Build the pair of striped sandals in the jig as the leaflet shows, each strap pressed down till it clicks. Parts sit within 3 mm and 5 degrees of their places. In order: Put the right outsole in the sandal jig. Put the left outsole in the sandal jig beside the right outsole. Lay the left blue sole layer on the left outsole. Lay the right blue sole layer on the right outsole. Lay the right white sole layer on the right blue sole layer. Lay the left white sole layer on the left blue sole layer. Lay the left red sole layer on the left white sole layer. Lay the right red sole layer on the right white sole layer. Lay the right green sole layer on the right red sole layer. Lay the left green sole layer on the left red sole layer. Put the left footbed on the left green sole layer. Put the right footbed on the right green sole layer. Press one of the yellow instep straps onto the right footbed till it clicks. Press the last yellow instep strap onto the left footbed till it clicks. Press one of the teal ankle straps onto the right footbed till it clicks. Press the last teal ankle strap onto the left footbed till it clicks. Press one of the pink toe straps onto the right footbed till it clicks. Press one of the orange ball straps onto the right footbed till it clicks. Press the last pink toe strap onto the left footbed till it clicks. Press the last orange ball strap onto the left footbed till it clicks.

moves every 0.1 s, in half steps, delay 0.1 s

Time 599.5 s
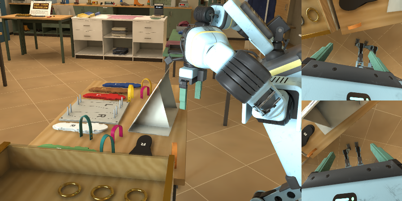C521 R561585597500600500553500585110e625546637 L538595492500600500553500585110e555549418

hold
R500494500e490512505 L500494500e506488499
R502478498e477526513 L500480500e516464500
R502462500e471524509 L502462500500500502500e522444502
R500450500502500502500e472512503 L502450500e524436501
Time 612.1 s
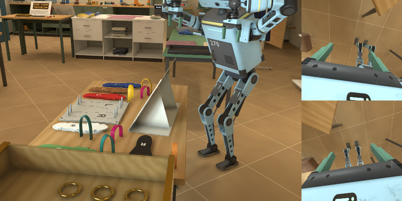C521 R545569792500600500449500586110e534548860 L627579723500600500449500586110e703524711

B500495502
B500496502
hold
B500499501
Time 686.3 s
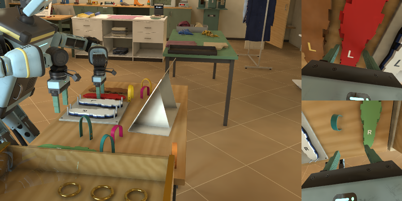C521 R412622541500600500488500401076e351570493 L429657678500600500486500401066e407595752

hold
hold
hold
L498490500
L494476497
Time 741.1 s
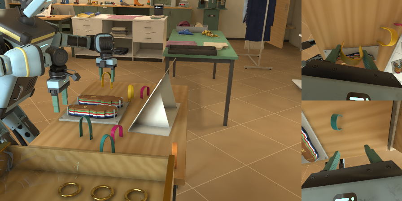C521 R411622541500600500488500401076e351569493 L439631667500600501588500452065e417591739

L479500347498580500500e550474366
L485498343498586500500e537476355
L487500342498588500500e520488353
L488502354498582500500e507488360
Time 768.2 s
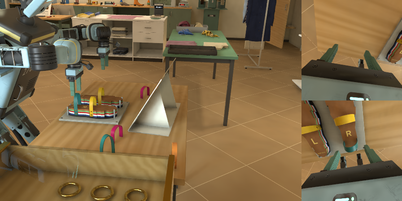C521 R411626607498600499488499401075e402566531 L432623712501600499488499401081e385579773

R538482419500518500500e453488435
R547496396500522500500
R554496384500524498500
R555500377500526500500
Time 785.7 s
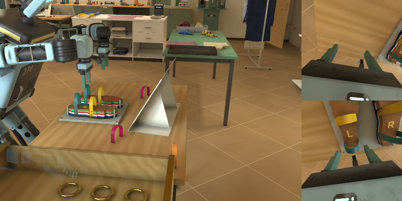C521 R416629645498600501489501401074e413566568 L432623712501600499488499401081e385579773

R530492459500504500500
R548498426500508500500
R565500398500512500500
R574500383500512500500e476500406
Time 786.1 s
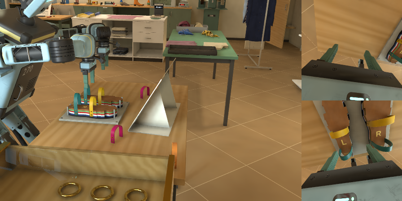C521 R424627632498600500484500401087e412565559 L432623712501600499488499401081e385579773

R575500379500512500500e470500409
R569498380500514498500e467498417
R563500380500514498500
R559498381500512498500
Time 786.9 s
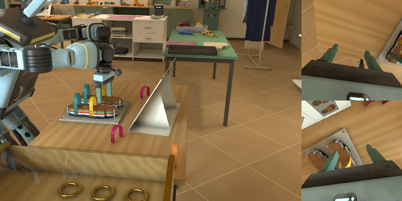C521 R451628580499600500465500406087e398567526 L432623712501600499488499401081e385579773

R528500386500512498500e468496461
R525504399500512498500
R521510413500510498500
R512536442498506500500
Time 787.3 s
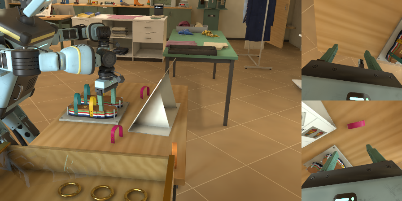C521 R457628556500600501456501410087e391567517 L432623712501600499488499401081e384579773

R507554473
R503550490
R502530498
R500514500500502500500
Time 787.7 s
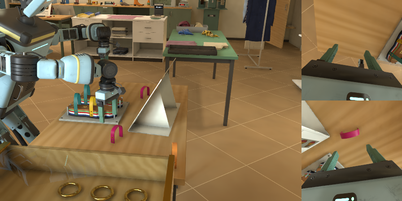C521 R458638550500600500455500411087e390572515 L432623712501600499488499401081e384579773

R500508500
hold
hold
hold
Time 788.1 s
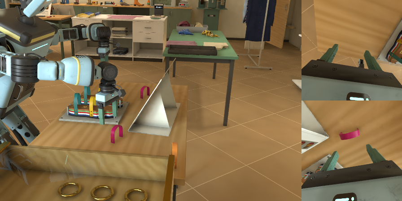C521 R458639550500600500454500411087e390573515 L432623712501600499488499401081e385579773

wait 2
R504506498500496498500
R508514495500494498500
R517530490500494500500
R529540485
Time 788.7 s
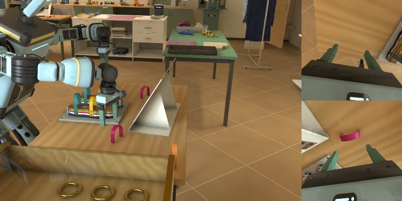C521 R459641549501600500457500410087e390574516 L432623712501600499488499401081e385579773

R533540484
R531530487
R521516490
R511506493
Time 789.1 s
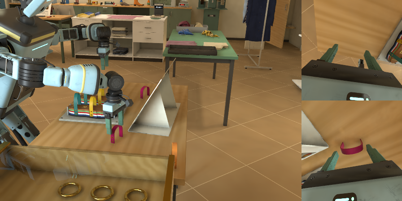C521 R466649546500600500458500409087e394578520 L432623712501600499488499401081e385579773

hold
hold
R500500500500500498468
hold
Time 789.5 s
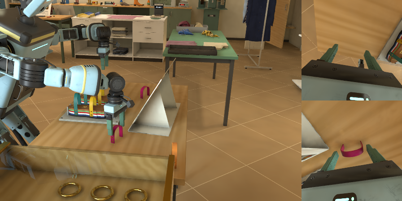C521 R467650545500600500458500409087e395579521 L432623712501600499488499401081e385579773

R500498500500500500500
hold
hold
hold
hold
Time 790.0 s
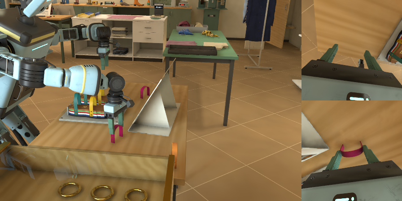C521 R467649545501600500458500409066e395579521 L432623712501600499488499401081e385579773

hold
R500492502
R499478508500498500500
R491448527500496500500
R484426552500492500500
R475424585500486502500e509460511
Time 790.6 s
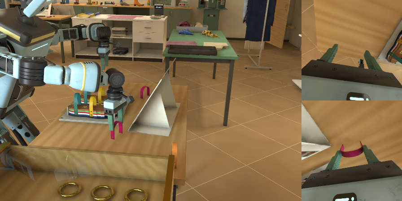C521 R466644548501600500459500409066e394576520 L432623712500600499488499401081e385579773

R470440610500480502500e517464522
R467466620500478502500e524474534
R465486622500480500500
R463500627500480500500
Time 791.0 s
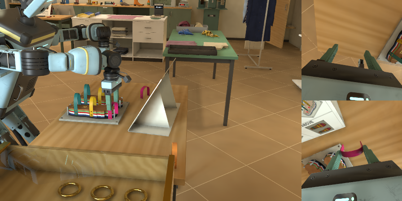C521 R460630570501600500472500404066e397568525 L432623712501600499488499401081e385579773

R467502622500480502500
R471500608500482502500
R475500589500484500500
R484502554502490500500
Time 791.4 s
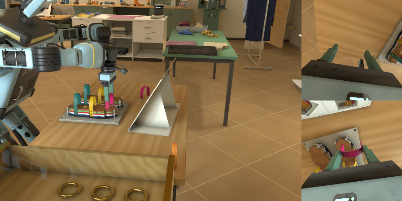C521 R453630596500600500486500401066e405568536 L432623712500600499488499401081e385579773

R493506527
R499508508
R500510502500498500500
R500508500
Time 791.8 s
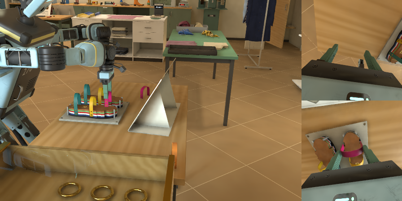C521 R451631604500600501491501400066e407569541 L432623712501600499488499401081e385579773

hold
hold
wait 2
R500504500
R500508498500502500500
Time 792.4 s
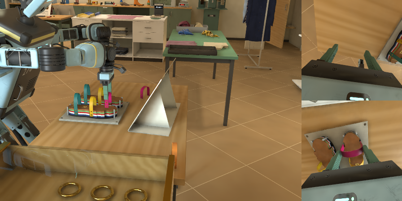C521 R451632604500600500492500400066e407569541 L432623712501600499488499401081e385579773

R500512498
R500514500
R500514500498500500500
R500514500
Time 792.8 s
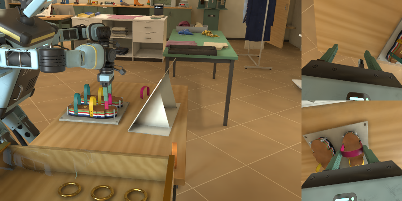C521 R451635604500600500491500400066e407571541 L432623712501600499488499401081e385579773

R500514500
R500514500
R500512500
R500512500
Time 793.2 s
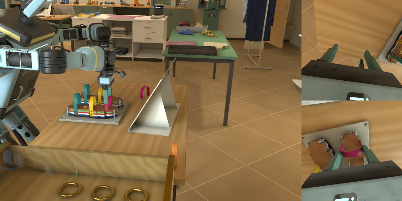C521 R451638604500600500491500400066e407572541 L432623712501600499488499401081e385579773

R500514500
R500514500
R500514500
R500514500
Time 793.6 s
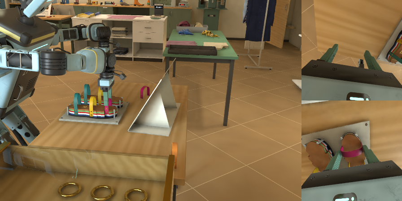C521 R451641604500600499491499400066e407574541 L432623712501600499488499401081e385579773

R500514500
R500514498
R500514498
R500516500
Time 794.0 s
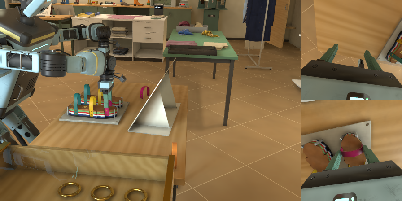C521 R450643604500600500491500400066e407575541 L432623712501600499488499401081e385579773

R500518500
R500520500
R500520500
hold
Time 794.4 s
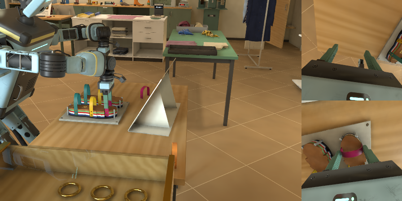C521 R451644604501600500490500400066e407576541 L432623712501600499488499401081e385579773

R500520500
hold
R500522502
hold
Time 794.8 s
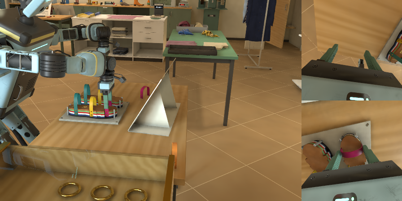C521 R451644604501600500490500401067e407576541 L432623712501600499488499401081e385579773

hold
R500514500
R498516498
hold
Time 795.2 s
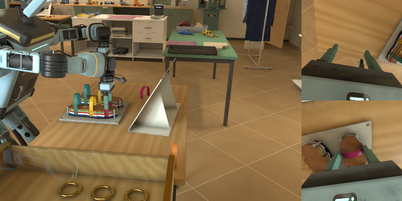C521 R451645604500600499490499400067e408576542 L432623712501600499488499401081e385579773

hold
hold
R498518500
R498520500
R498520500502500502500
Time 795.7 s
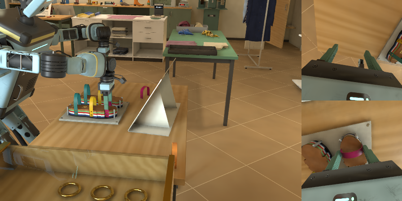C521 R451645604501600499490499400067e407576542 L432623712501600499488499401081e385579773

hold
R498522500
hold
hold
hold
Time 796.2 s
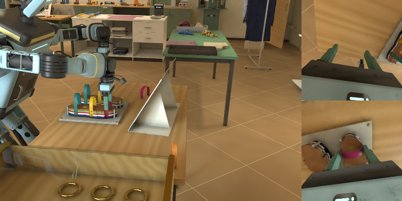C521 R451646604500600499490499400067e408577542 L432623712501600499488499401081e385579773

hold
R500508498
R500504498500500500516
R500502498
hold
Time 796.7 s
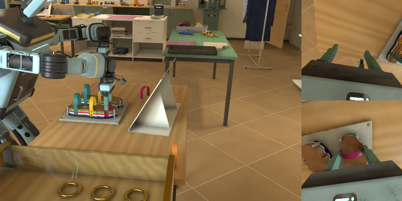C521 R451646604500600499490499400074e407577542 L432623712501600499488499401081e385579773

hold
R498498500
R498488500
R500476498500500500521
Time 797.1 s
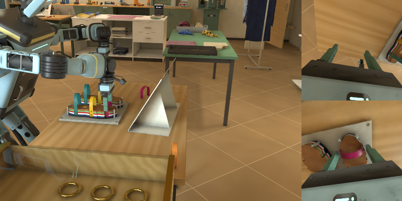C521 R450646604500600499490499400083e407577542 L432623712501600499488499401081e385579773

R505460491
R510452477
R522464447
R535484416
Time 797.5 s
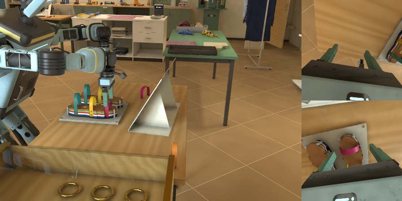C521 R452637600501600499490499400104e406573540 L432623712501600499488499401081e385579773

R542498389502502502500
R543500377
R534500372500504500500
R525500375
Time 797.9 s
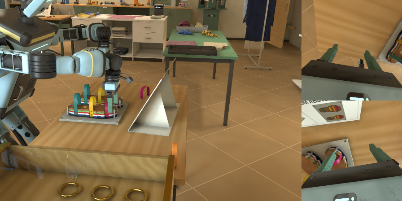C521 R461636576500600500489500401104e401573530 L432623712501600499488499401081e385579773

R519500375e465494456
R513498376500502498500
R503498377
R493500382500502500500
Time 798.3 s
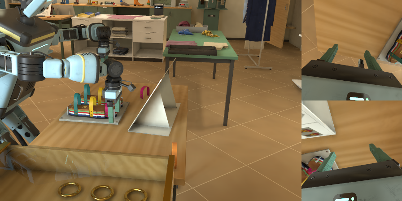C521 R464636548500600500487500401104e394573520 L432623712501600499488499401081e385579773

R487500395498504500500
R487502413
R490502443
R495500470
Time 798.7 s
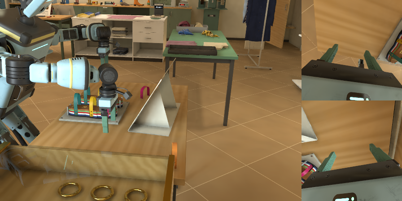C521 R462636526500600500486500401104e387574512 L432623712501600499488499401081e385579773

hold
hold
R500500500
hold
hold
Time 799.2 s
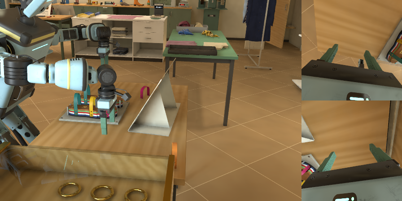C521 R461636524500600499486499401104e385574511 L432623712501600499488499401081e385579773

B504497501
B511491504
B519484507
L506500495502500502500 B526478510
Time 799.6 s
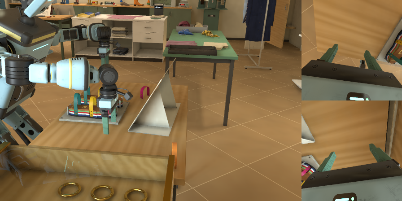C521 R464636523500600499486499401104e388574510 L434623710501600499489499401081e386579771

L504500496 B532474512
B537470513
B539467514
B540467515
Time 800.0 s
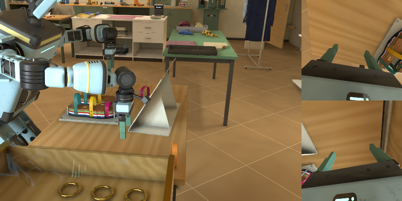C521 R482636514500600499490499401104e404574499 L444623700500600500493500400081e394579760

B540467515
B539468514
B535471513
B531475511
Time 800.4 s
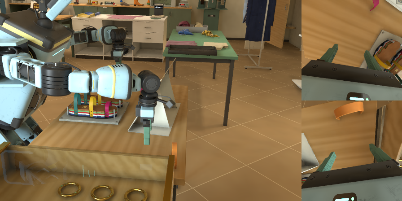C521 R503636505500600499494499400104e426574487 L457623689500600500497500400081e404579747

B525480509
B517485506
B510492504
hold
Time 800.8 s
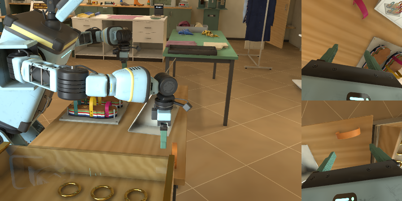C521 R516637500500600499497499400104e441574479 L465623683500600500499500400081e411579739

hold
hold
R500500500
hold
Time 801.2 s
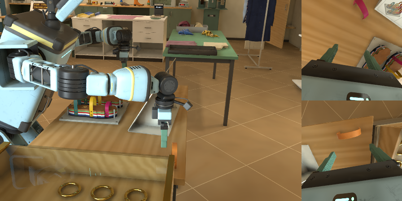C521 R516636501500600499497499400104e442574479 L465623684500600500500500400081e411579738

hold
hold
R502504502500506500500
R510512503502512500500
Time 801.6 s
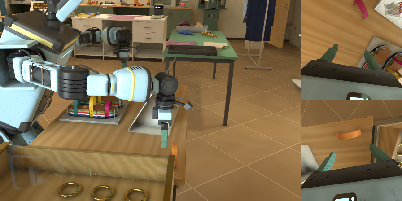C521 R516636501500600499496499400104e442574479 L465623683500600500500500400081e411579738

R522530502502510500500
R534544500500506500500
R538552500
R536548498
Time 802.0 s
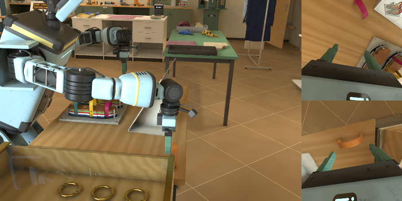C521 R521644501500600500490500401104e446577483 L465623683500600500500500400081e411579738

R526532497
R514514498
R506504499
hold
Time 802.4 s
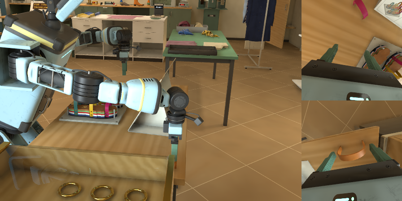C521 R526650500500600500490500400104e451581490 L465623683500600500500500400081e411579738

hold
R500500500500500500469
hold
hold
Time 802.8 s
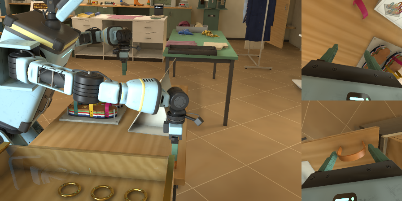C521 R526650500500600500490500400089e451581491 L465623683500600500500500400081e411579738

hold
hold
hold
R498490502
R491476507
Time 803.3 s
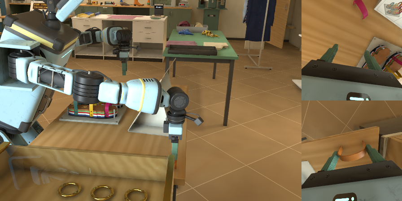C521 R526650500500600500490500400085e451581491 L465623683500600500500500400081e411579738

R470448523
R448426542
R426428558500498500500
R411444570
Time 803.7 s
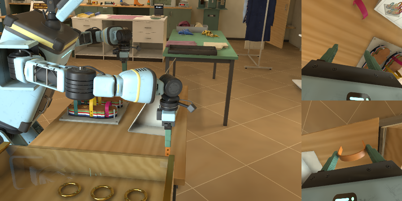C521 R518637507501600500490500400085e446576484 L465623683500600500500500400081e411579738

R404460579
R389478593500498504500e473484473
R382494603e484486486
R389502609e500494500
